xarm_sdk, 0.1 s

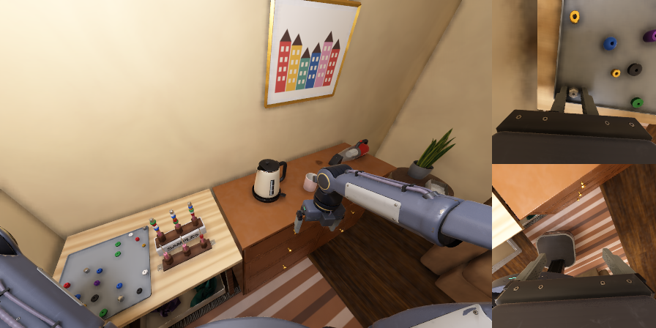R 364 -252 1063, 0 -1 -100, 0 -100 1, 110. L 184 606 817, 0 0 -100, 48 -88 0, 27. Base. Camera 59 -3 1568, 80 -4 -60, -5 -100 0
right.set_servo_cartesian([364.4, -252.4, 1063.1, 179.7, -0.2, -0.2])
right.set_gripper_position(850)
left.set_servo_cartesian([183.7, 605.9, 817.5, 179.9, -0.1, 28.9])
left.set_gripper_position(206)
base.move(0.0, 0.0, 0.0)

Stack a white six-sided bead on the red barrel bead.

right.set_servo_cartesian([364.4, -252.5, 1063.0, 179.7, -0.2, -0.2])
left.set_servo_cartesian([183.6, 605.2, 817.0, 180.0, -0.1, 28.9])
left.set_gripper_position(0)
base.move(0.1, -0.1, 0.0)
